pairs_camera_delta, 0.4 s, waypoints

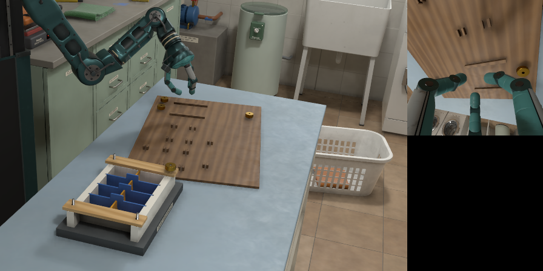R -55 -154 1882, 23 84 50, -60 -28 75, 35, tips 0 -25 152, 23 13 152, -22 13 152. Base. Camera 800, 8 -90 -44

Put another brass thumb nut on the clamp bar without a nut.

position x=-72 y=+3 z=+63 rotation rx=-4.7 ry=-20.2 rz=+4.5 grip=+1 index index_x=+1 index_y=+0 index_z=-1 middle middle_x=+0 middle_y=+0 middle_z=+0 | base forward=+0 left=+0 turn_left=+0.0
